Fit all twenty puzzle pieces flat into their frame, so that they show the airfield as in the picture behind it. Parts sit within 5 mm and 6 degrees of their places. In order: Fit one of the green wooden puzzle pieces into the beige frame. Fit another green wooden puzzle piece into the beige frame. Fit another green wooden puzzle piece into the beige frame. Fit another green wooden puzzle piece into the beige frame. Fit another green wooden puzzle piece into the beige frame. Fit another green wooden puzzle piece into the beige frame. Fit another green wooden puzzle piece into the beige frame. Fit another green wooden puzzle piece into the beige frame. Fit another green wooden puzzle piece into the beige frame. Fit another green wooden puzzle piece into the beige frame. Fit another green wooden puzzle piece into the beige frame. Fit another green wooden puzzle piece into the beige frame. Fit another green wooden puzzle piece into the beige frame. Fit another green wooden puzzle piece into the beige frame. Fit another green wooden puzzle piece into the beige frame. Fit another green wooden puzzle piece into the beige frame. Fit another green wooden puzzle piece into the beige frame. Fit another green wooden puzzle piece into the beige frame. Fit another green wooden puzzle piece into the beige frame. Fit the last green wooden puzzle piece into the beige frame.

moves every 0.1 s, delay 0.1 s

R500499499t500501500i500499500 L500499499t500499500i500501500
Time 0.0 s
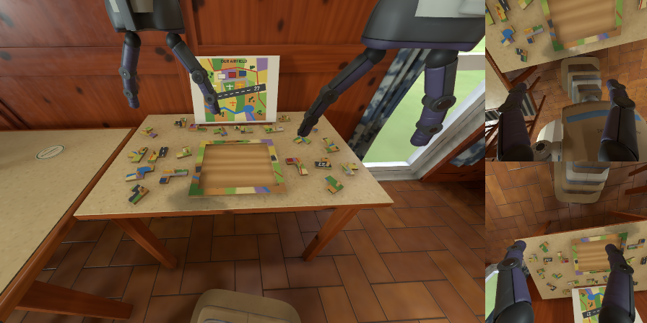C544 R540531293500600500401500515126t500426646i500574647e565473244 L469531315500600500599500485126t500575646i500426647e443474265 E508544

R504503498t500512500i500488500 L496503499500499500500t500488500i500512500
R509509497e521501503 L491509499500497500500
R518520496t500511499i500489499e538503503 L481520500500493500500t500489500i500511500e461501511
R529533494t500507499i500490499e552508505 L469533500500489500500t500493500i500511500e445505514
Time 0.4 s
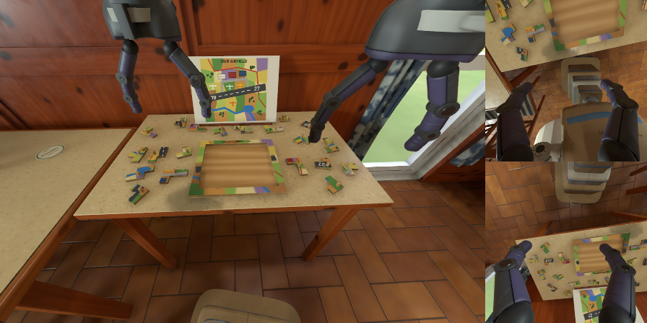C544 R544536293500600500401500515107t500438646i500561647e574473245 L465536316500600499600500490108t500563646i500438647e434474268 E508544

R536539492t500506500i500489500 L462539500500487500500t500494500i500511500
R539540492t500505500i500488500 L460539501501486500500t500495500i500511500
R540538492t500506500i500488500 L459537501501485500500t500494500i500511500
R540536491t500507500i500488500 L459536501500485500500t500493500i500511500
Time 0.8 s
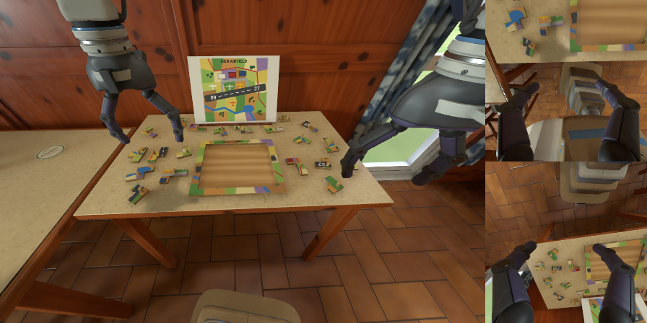C544 R561554290500600500401500515087t500445646i500548647e598480247 L448554317500600500599500512088t500555646i500451647e410481274 E508544

R540533491t500508500i500488500 L458533501500485500500t500492500i500511500
R541531492t500508500i500488500e532518493 L458531501501485501500t500492500i500511500
R540527492t500508500i500488500e528516491 L459527501500486501500t500492500i500512500
R539523492t500508500i500488500e528520492 L460524501500486501500t500492500i500512500
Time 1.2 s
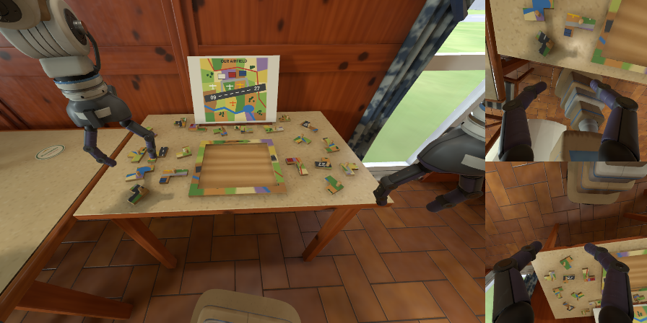C544 R578568287499600500401499514063t500455646i500535647e613489244 L430568318500600500594500533066t500545646i500463647e394490276 E508544

R538520493t500508500i500488500 L461520501500486501500t500492500i500512500
R534515493t500511500i500488500 L466514501501488500500t500489500i500513500
R525509494t500512500i500489500 L474509500501491500500t500488500i500513500
R516506496t500512500i500495500 L483506499500494501500t500488500i500506500
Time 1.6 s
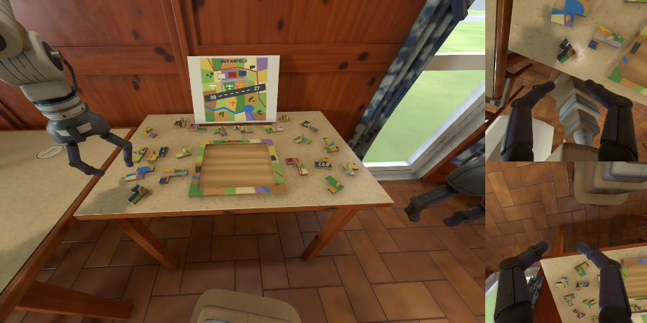C544 R592575284499600500401499514038t500467646i500521647e623497239 L415575318501600500587499550039t500533647i500478647e385497274 E508544

R509503498t500512500i500496500 L491503500500497501500t500487499i500505499
Rt500512500 Lt500493499
Rt500507498i500485495 Lt500491497i500516494
Rt500504500i500499500 Lt500495500i500501500
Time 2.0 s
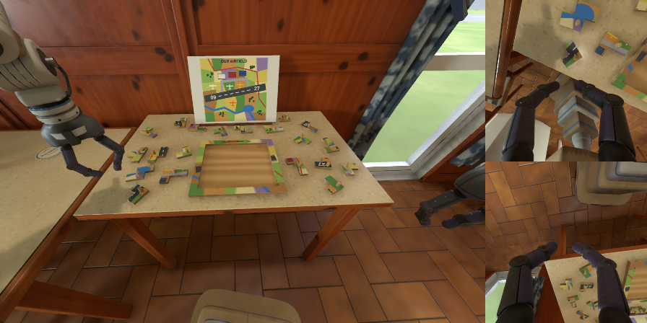C544 R595576284500600500401500515018t500481646i500515646e624498239 L413576319500600500585500552020t500521645i500485646e384498274 E508544

Rt500509497i500488495 Lt500497501
Rt500501501i500506502 Lt500501501i500496502
Lt500499500i500497501
R500498498i500508503 L500498498t500499500
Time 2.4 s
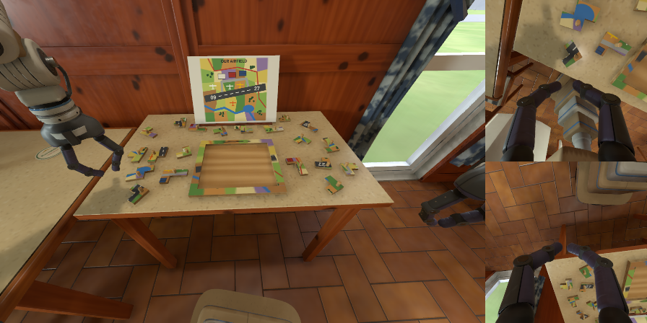C544 R595576284500600500401500515012t500484645i500513645e624497239 L413576319500600500585500552018t500519646i500485646e384498274 E508544

R500497498 L500497498
hold
hold
hold
R500497499 L500497499e499502504
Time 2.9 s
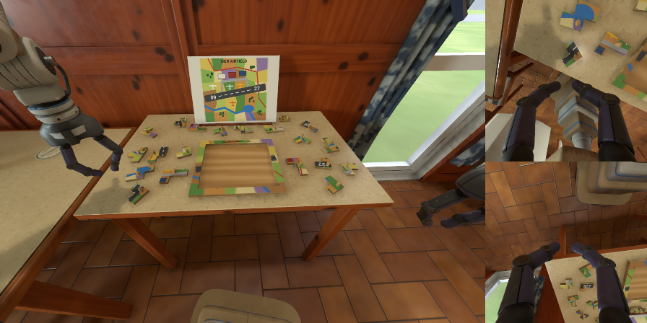C544 R595576284500600500401500515017t500483646i500517647e624497239 L413576319500600500585500552017t500518646i500484646e384497273 E508544

R500492499e504502505 L500492499e497502506
R500486499e506501507 L500486499e497497506
R500481499e504493505 L500480499e499488504
R500476499e500483502 L500476499e502480501
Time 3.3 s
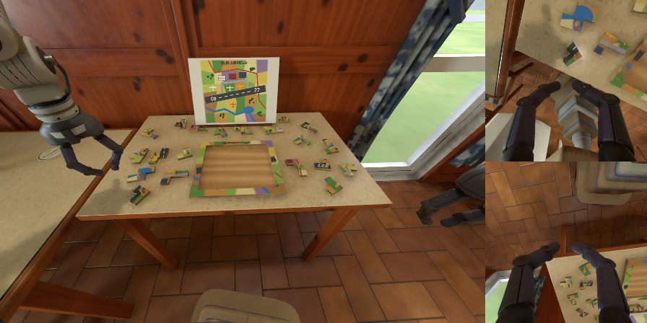C544 R595575284500600500401500515017t500483646i500517647e625501241 L413575319500600500585500552017t500518646i500484646e383501275 E508544

R500474498e498479501 L500474498e503478501
R500476498500500500500e498479500 L500476498e503479501
R500479499e499480501 L501479499e502480501
R500480500e499480502 L500480499e502480502
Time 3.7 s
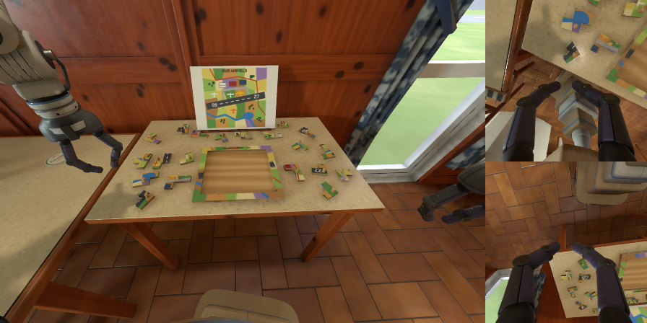C544 R595574285500600500401500515017t500483646i500517647e625500241 L413574320500600500585500552017t500518646i500484646e383499276 E508544

R500477500e498478501 L500477499e502478501
R499479499e499479501 L500479499e502480501
R499479498e499480501 L500479499e502480501
R500479498e499480501 L500479499e502480501
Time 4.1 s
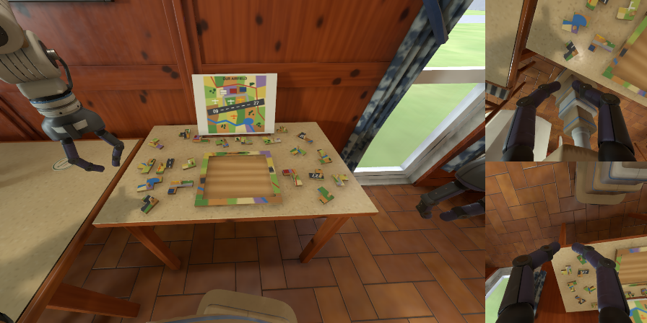C544 R595574287500600500401500515017t500483646i500517647e625501242 L413574322500600500585500552017t500518646i500484646e384500277 E508544

R500479499e499480501 L500479499e502480501
R500481499e499481502 L500480499e501481501
R500479499e499480501 L500478499e502480501
R500479499e499480501 L500479499e502480501
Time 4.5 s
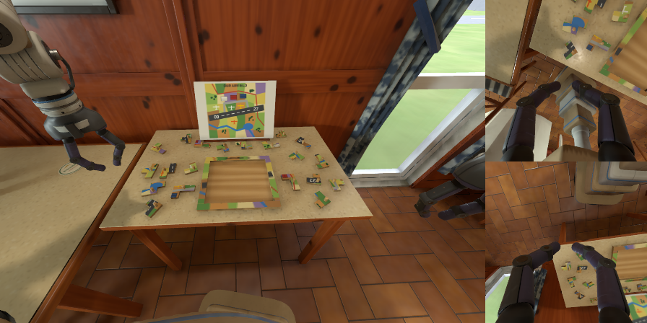C544 R595574287500600500401500515017t500483646i500517647e625499243 L413574322500600500585500552017t500518646i500484646e384499278 E508544

R500481499e499481502 L500481498e501481502
R500482499e500481502 L501482499e501481502
R500486499e500484502 L501486499e500484503
R500493499e500491502 L500492499e501491502
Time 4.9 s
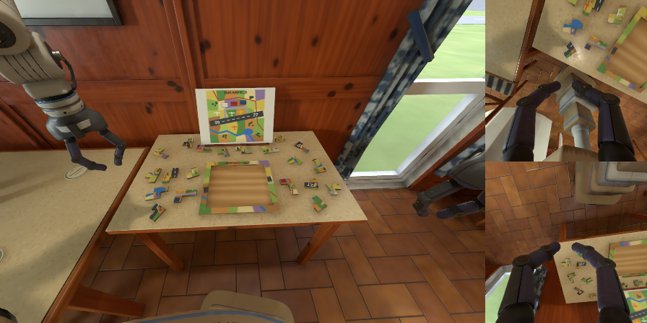C544 R595576288500600500401500515017t500483646i500517647e625501244 L414576323500600500585500552017t500518646i500484646e384501279 E508544

hold
hold
L500498498
R500498498
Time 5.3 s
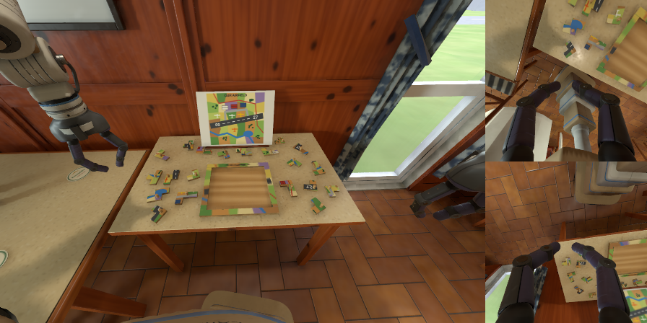C544 R595576288500600500401500515017t500483646i500517647e625501244 L414576323500600500585500552017t500518646i500484646e384501278 E508544

hold
B502501496
B506502486
B511504473
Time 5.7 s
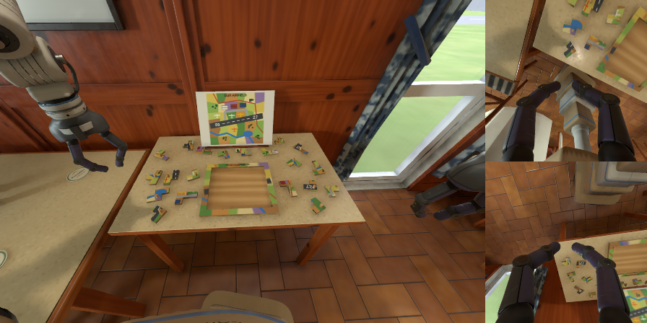C544 R595576288500600500401500515017t500483646i500517647e625501244 L414576323500600500585500552017t500518646i500484646e384501279 E508544

B517507460
B522508449
B526509440
B529511433
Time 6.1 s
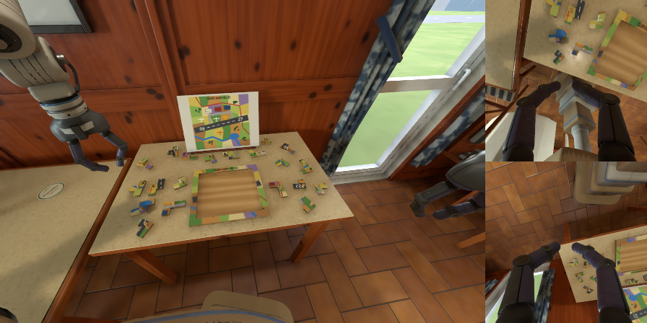C544 R595576288500600500401500515017t500483646i500517647e625501243 L414576323500600500585500552017t500518646i500484646e386501283 E508544

B531511428
B533511425
B533511425
B530511430
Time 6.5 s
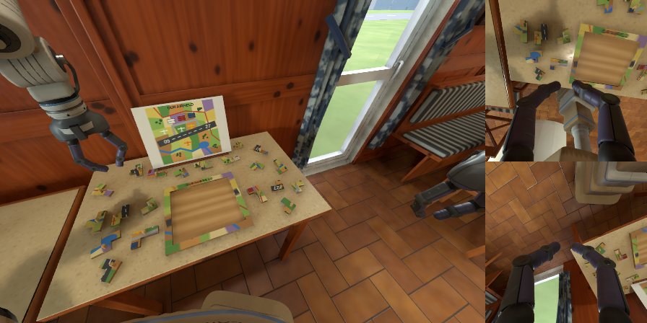C544 R595576288500600500401500515017t500483646i500517647e626501242 L414576323500600500585500552017t500518646i500484646e386501284 E508544

B527510436
B524509444
B520507455
B515505466
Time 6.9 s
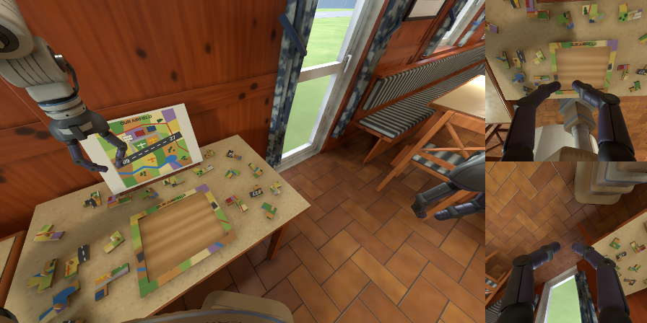C544 R595576288500600500401500515017t500483646i500517647e625501243 L414576323500600500585500552017t500518646i500484646e384501278 E508544

B509503480
hold
hold
hold
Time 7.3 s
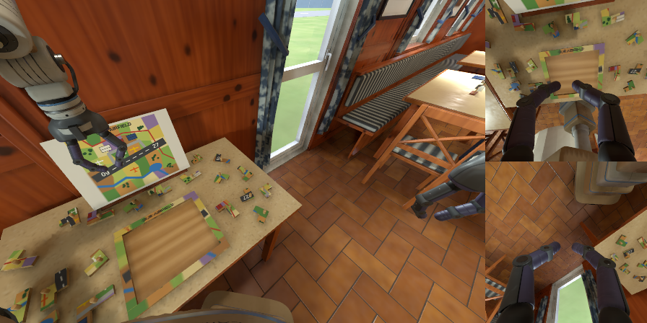C544 R595576287500600500401500515017t500483646i500517647e625501243 L413576322500600500585500552017t500518646i500484646e384501278 E508544

hold
hold
E504501
E522503
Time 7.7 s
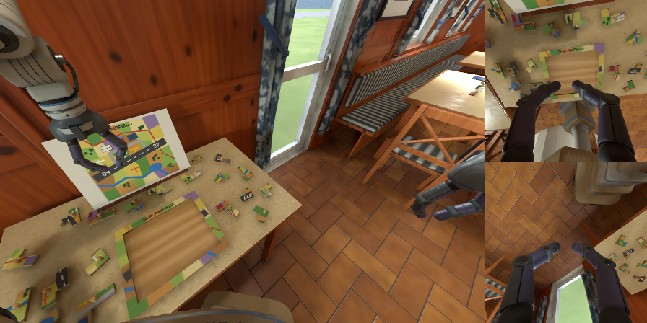C544 R595576288500600500401500515017t500483646i500517647e625501244 L414576323500600500585500552017t500518646i500484646e384501279 E508544

E553508
E588513
E616517
E631519
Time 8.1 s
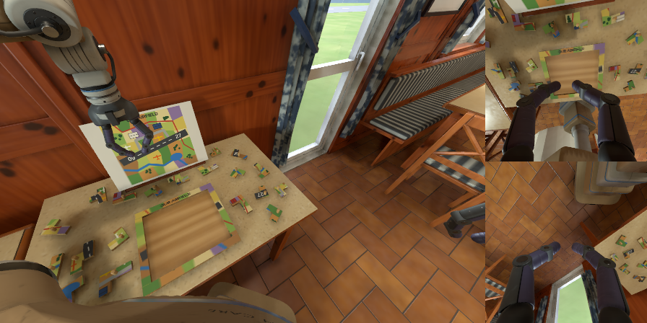C546 R607575264500600500407500538017t500483646i500517647e626501214 L439575341500600500595500530017t500518646i500484646e400500305 E522546

E630519
E613517
E582512
hold
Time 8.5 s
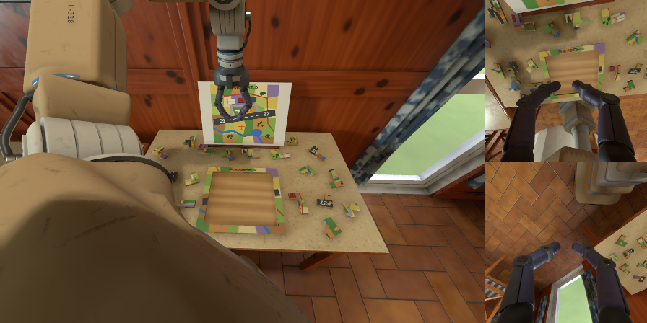C551 R611574204500600500440500580017t500483646i500517647e601499152 L507574357500600500597500477017t500518646i500484646e455498346 E553550

hold
hold
hold
hold
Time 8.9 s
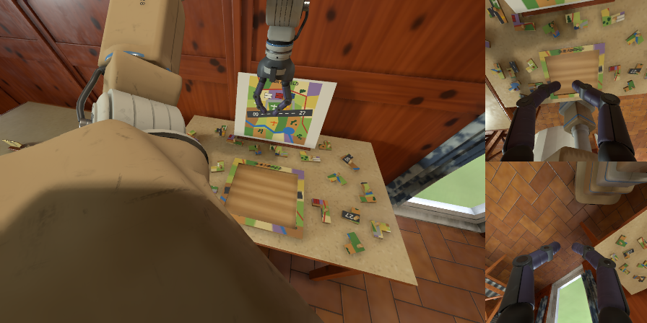C552 R608573192500600500449500586017t500483646i500517647e592498141 L521573355500600500594500466017t500518646i500484646e468498350 E559551

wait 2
L499506502500498500500e502501500
L499517507500495500500e502503502
L498532514500489500500e504512507
L498544520500485500500e505525514
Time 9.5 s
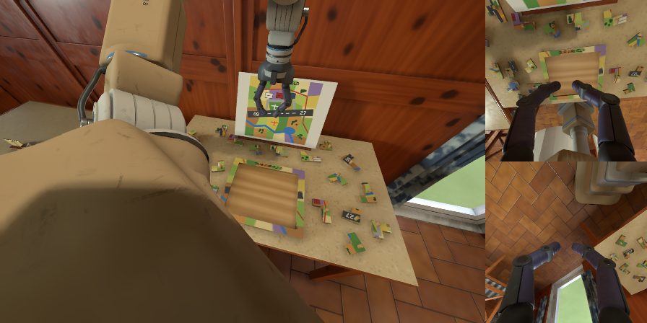C552 R608573192500600500449500586017t500483646i500517647e592498141 L521579358500600500596500472018t500518646i500484646e469500352 E559551

L498550523500483499500
L498550525501482499500
L498546524501483499500e507532511
L497543524501483499500e507534510
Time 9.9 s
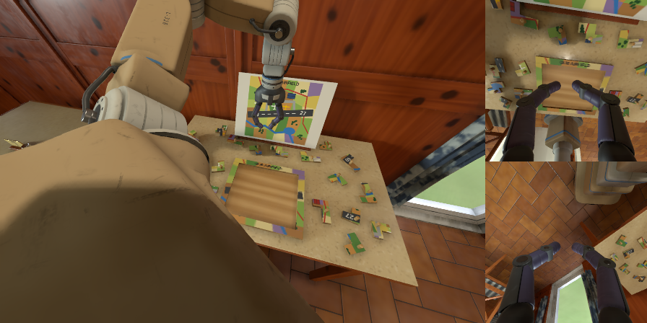C552 R608573192500600500449500586017t500483646i500517647e592499141 L521601368499600499600501497018t500518646i500484646e472514357 E559551

L497541524501482500500e509534508
L498538525501481500500e510533506
L499534525501481499500e510530504
L498529524501482499500
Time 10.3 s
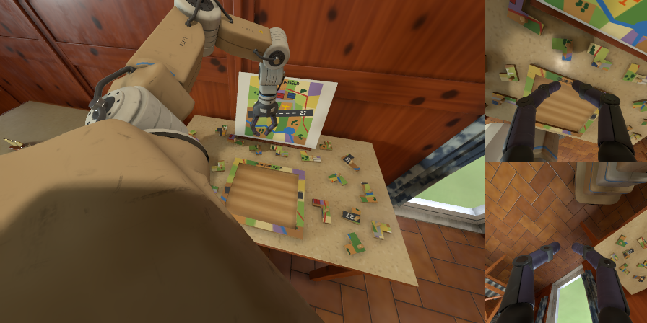C552 R608573192500600500449500586017t500483646i500517647e592498141 L520620380499600499596501527018t500518646i500484646e476527360 E559551

L498522521501484499500
L499514518501486499500
L499507512501490500500
L499503507501494500500e507509499
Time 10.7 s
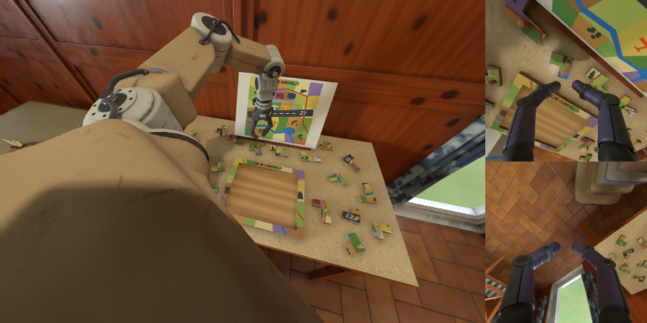C552 R608573192500600500449500586017t500483646i500517647e592498141 L519627388500600499589501545018t500518646i500484646e480533360 E559551

Le503507501
hold
hold
hold
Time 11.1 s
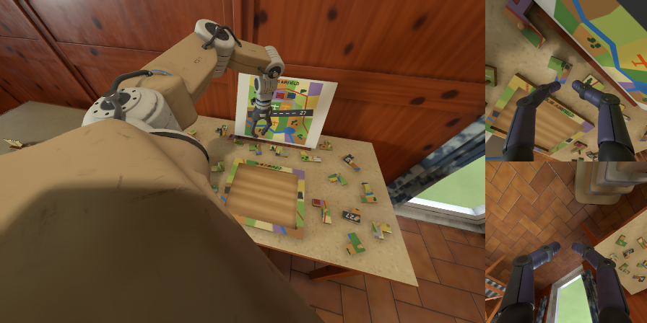C552 R608573192500600500449500586017t500483646i500517647e592498141 L519628390500600500588500548018t500518646i500484646e480535360 E559551

hold
hold
L500498499
hold
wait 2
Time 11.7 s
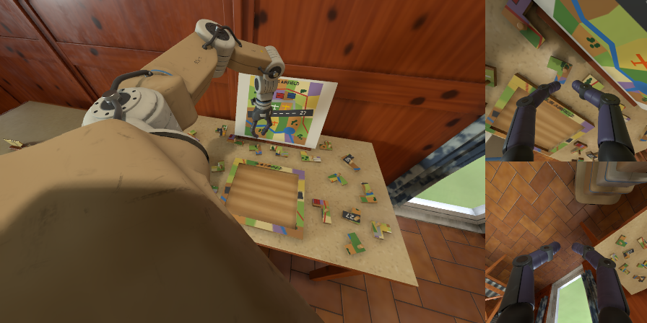C552 R608573192500600500449500586017t500483646i500517647e592498141 L520628390500600500588500548018t500518646i500484646e480535360 E559551

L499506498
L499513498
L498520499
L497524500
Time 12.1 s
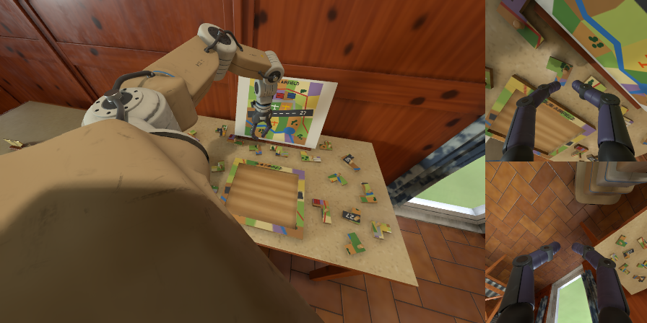C552 R608573192500600500449500586017t500483646i500517647e592498141 L519634390500600500588500548018t500518646i500484646e482538360 E559551

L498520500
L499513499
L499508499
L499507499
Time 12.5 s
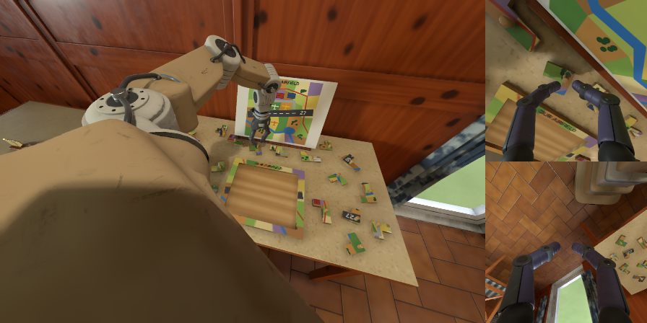C552 R608573192500600500449500586017t500483646i500517647e592498141 L519641390500600500588500548018t500518646i500484646e483542359 E559551

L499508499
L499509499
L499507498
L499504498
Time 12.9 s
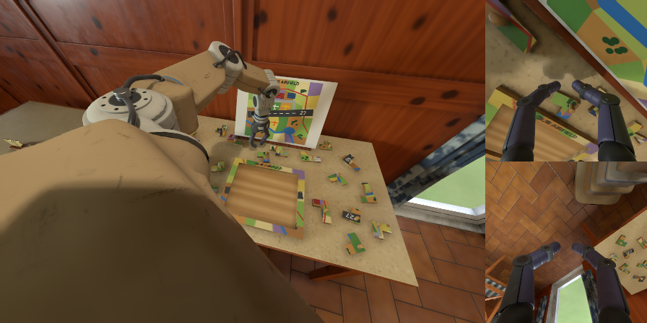C552 R608573192500600500449500586017t500483646i500517647e592498141 L519646390500600500588500548018t500518646i500484646e485545358 E559551

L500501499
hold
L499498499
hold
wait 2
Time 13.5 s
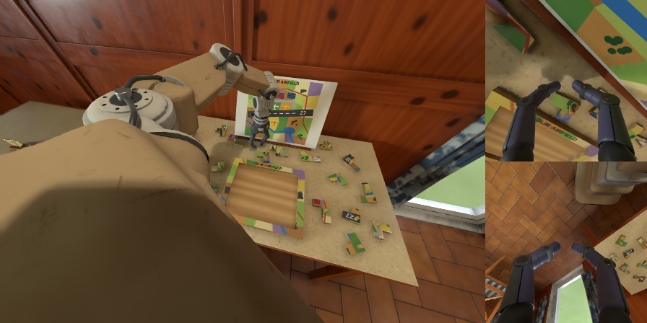C552 R608573192500600500449500586017t500483646i500517647e592498141 L519646390500600500588500548018t500518646i500484646e485546358 E559551

L499486499
L499475499
L499476498
L499483498
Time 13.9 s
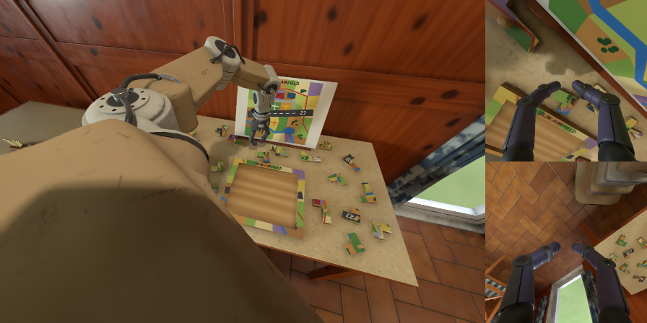C552 R608573192500600500449500586017t500483646i500517647e592498141 L519639390500600500588500548018t500518646i500484646e482541359 E559551

L499495499500501500500
L499503499
L499504499
hold
